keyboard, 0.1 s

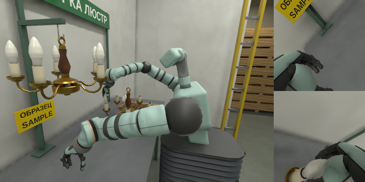R -219 288 960, 0 100 0, -51 0 86, 44, tips 12 12 104, 20 68 105, 6 68 105. L -229 413 444, 0 100 0, 97 0 -26, 45, tips 12 -10 104, 20 -68 105, 6 -68 105. Base. Camera 498, 0 24 97, 100 -2 0

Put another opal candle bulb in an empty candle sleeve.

R> r6
